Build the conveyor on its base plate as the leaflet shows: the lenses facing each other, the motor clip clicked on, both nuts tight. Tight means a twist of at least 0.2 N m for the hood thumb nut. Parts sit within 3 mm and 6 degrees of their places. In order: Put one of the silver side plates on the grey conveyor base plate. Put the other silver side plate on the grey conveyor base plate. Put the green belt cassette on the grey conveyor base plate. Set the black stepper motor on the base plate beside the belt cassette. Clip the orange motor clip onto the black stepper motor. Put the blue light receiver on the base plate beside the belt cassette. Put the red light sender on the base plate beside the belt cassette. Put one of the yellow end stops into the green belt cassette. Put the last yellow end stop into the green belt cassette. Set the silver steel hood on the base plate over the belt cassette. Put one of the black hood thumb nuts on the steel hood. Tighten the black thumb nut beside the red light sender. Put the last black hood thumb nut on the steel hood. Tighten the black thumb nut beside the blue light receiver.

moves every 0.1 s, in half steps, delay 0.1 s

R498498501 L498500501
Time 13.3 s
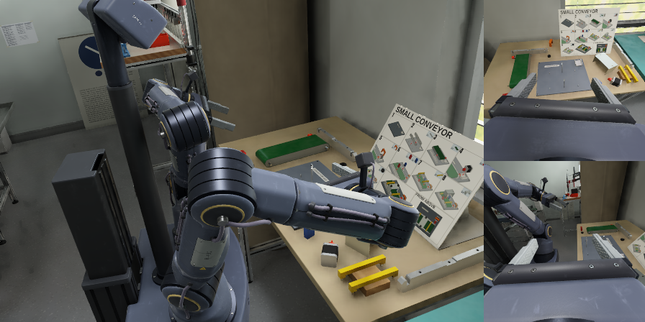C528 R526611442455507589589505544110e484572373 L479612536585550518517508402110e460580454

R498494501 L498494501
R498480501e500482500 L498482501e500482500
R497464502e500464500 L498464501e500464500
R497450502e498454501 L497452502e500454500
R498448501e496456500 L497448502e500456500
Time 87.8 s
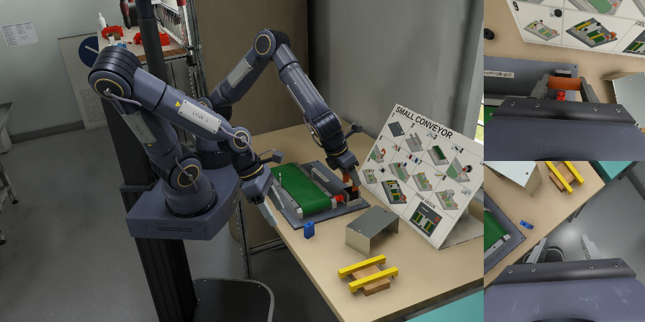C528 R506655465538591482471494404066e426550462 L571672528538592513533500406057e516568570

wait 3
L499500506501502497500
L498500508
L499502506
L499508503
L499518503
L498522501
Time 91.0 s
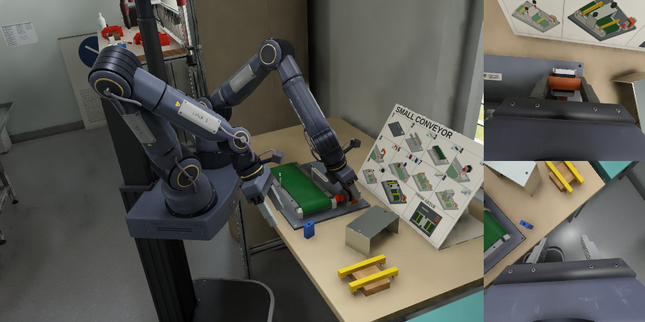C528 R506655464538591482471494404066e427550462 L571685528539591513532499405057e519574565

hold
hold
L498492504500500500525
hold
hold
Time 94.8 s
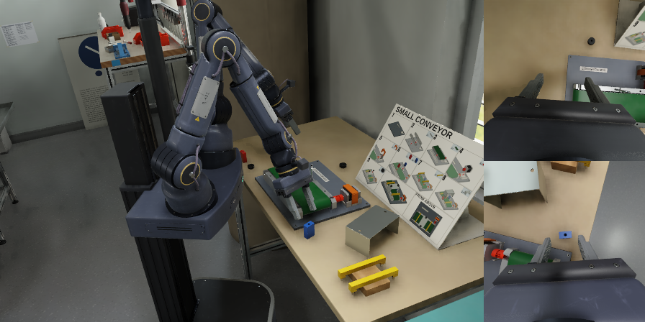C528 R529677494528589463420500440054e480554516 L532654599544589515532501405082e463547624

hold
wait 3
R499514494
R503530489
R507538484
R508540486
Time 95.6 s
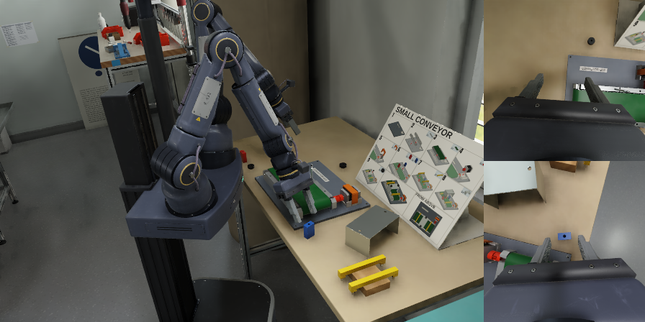C528 R529680493528589463420500440054e482556519 L532654599544589515532501405082e463547624

R506536487
R505528490
R500514493499500498500
R498504497
hold
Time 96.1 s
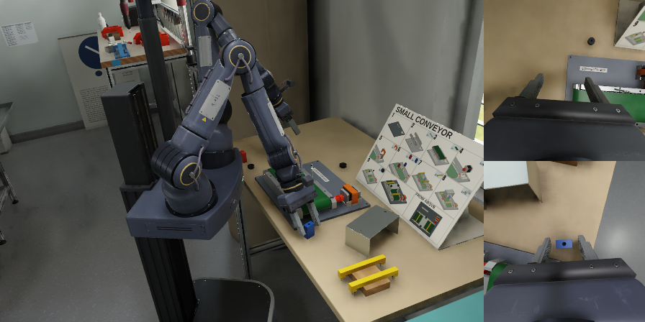C528 R531689490528588463420500440054e489565528 L532654599544589515532501405082e463547624

R499498498500500500460
R499498498500500500460
R497500499500500500460
hold
hold
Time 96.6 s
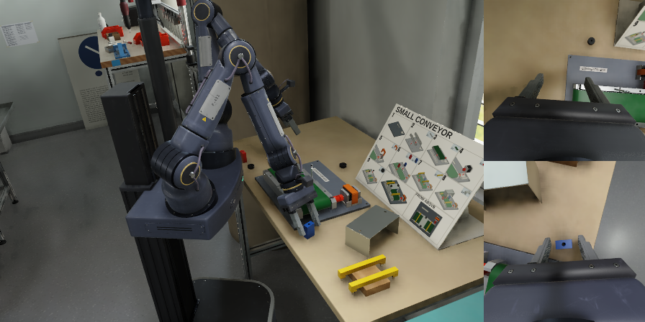C528 R531689490528588462420500440054e489565529 L532654599544589515532501405082e463547624

hold
hold
R499498498500500500460
R499498498500500500466
hold
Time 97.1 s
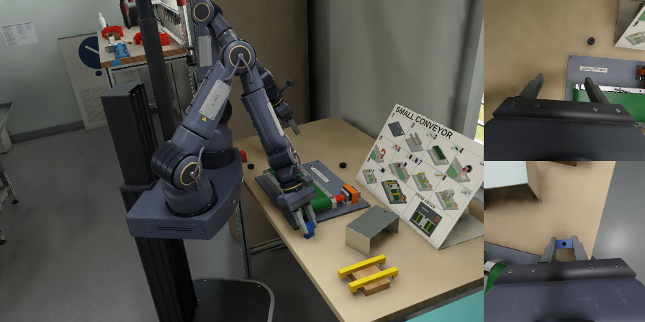C528 R531689490528588462420500440029e489565529 L532654599544589515532500405082e463547624

hold
hold
R497478499
R498454501
R500434504500496500500
R507426512500490500500e447444420
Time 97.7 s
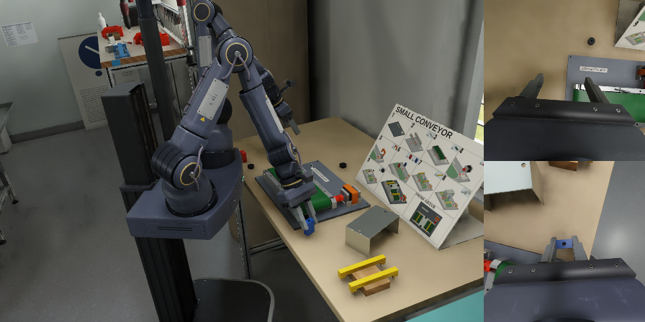C528 R531682490528588462421500439029e483557518 L532654599544589515532500405082e463547624

R523432537500480500500e455460439
R539442563500470500500e470476460
R549452578497466499500
R550456580497466499500
R551456581499464498500
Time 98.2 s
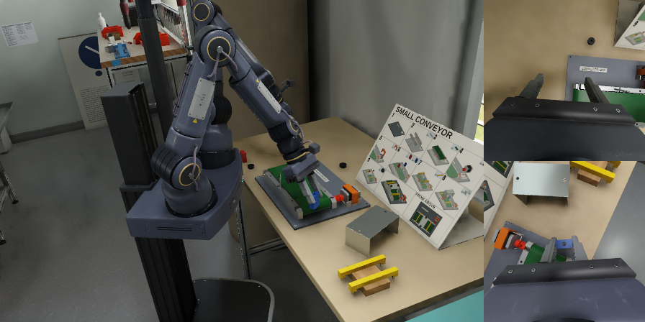C528 R539668502535588468434499425029e476551508 L532654599544589515532501405082e463547624

R551458581500464500500
R551458581499464498500
R549458582499464498500
R547458579499466498500
R543462572499468498500
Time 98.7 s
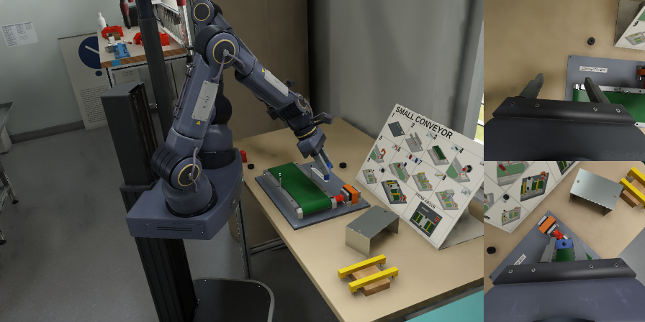C528 R552657523544588480462498408029e478551506 L532654599544589515532501405082e463547624

R531472554499476498500
R522480538502484499500
R511488517502492499500
hold
R497498499
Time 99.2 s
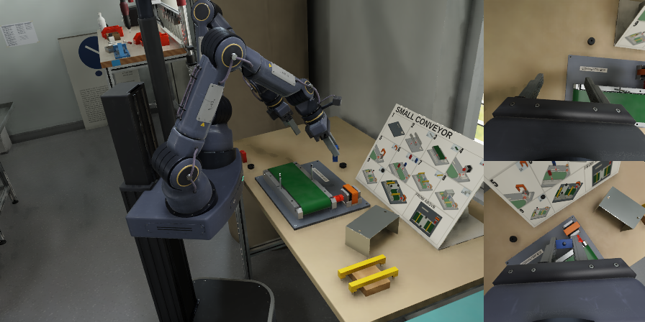C528 R561650536547587488480498402029e482553505 L532654599544589515532500405082e463547624

hold
hold
B499495507
B498487520
B496478535
B495470548
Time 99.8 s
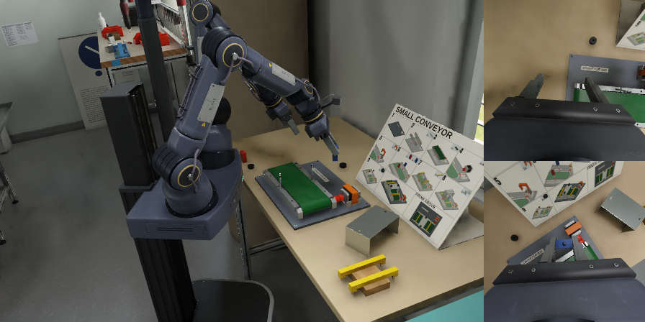C528 R560650538548587490484497401029e482553503 L529654600543589517536500407082e457547621

B495464559
B495459567
B494455572
B494454573
B495455572
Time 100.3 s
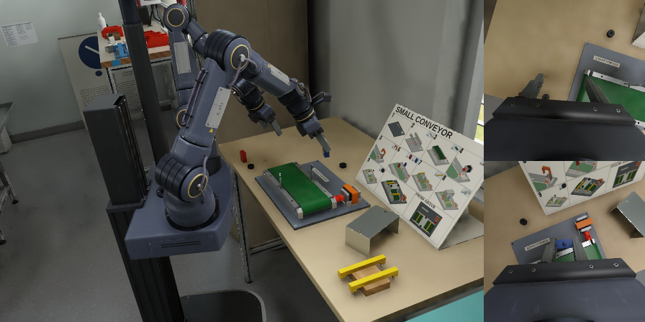C528 R554650546549587500505498400029e485553497 L511654600539589525554500416082e438547607

B495458568
B495462561
B495470549
B496478536
B498487523
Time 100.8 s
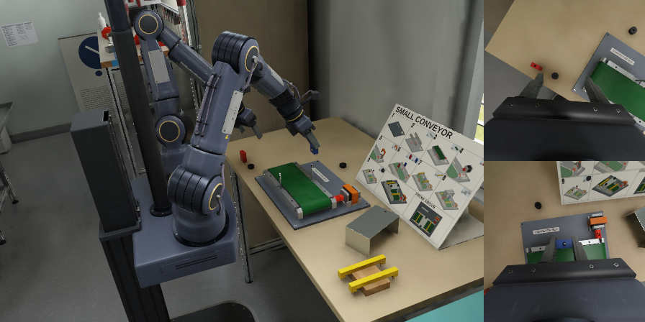C528 R546650553548587512528498404029e490553489 L491654596532589534572501431082e418547586

hold
hold
hold
hold
hold
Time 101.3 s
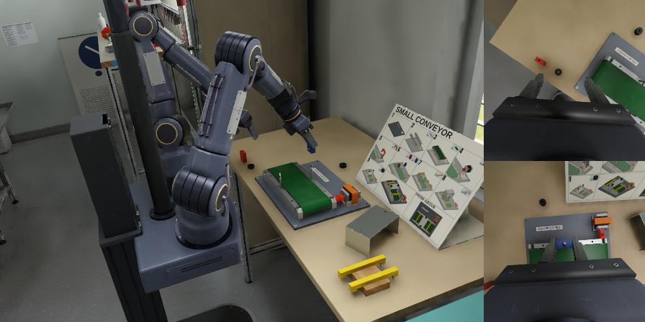C528 R544650555547587514532498405029e491553489 L488654595530589535575500434082e416547582

R497518492
R495536489
R496542490
R499532494
R497518495
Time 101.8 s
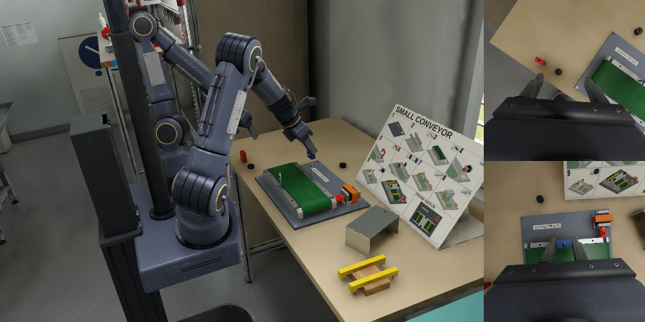C528 R544656554547587514532498405029e491554491 L488654595530589535575500434082e416547582

R498504497
hold
hold
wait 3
R500498496
R501500494
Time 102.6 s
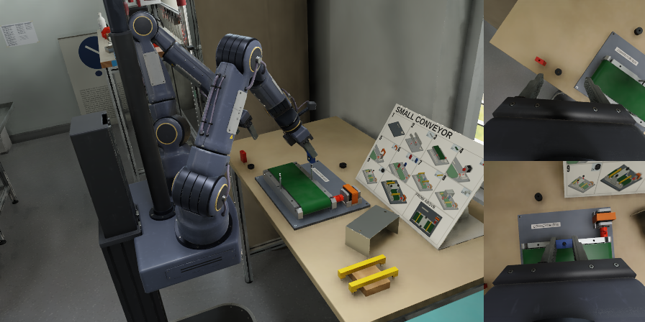C528 R544659554547587514532498405029e492555493 L488654595530589535575500434082e416547582

R501504494
R498510497
R498514497
R498518497
R497518499
